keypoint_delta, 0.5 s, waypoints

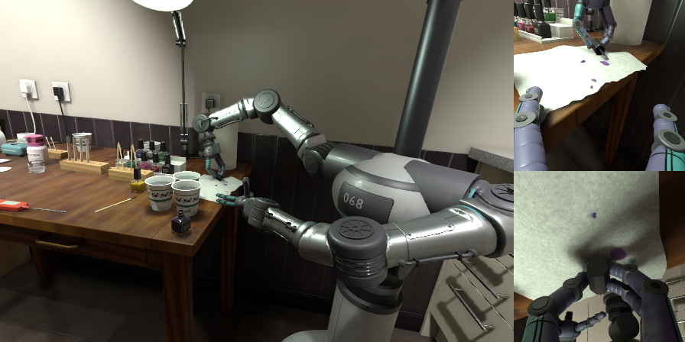R -114 267 788, 31 92 -26, 63 0 78, 12, tips 0 -12 96, 8 11 97, -8 10 96. L -42 285 661, -44 16 88, 90 1 44, 83, tips 0 50 96, 8 -50 97, -8 -50 96. Camera 1047, 2 30 95, 100 -7 0

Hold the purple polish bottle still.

R492494508508499508493499491t500516493i500487495m500487494 L500502500499500500499503499t500500500i500500500m500501500
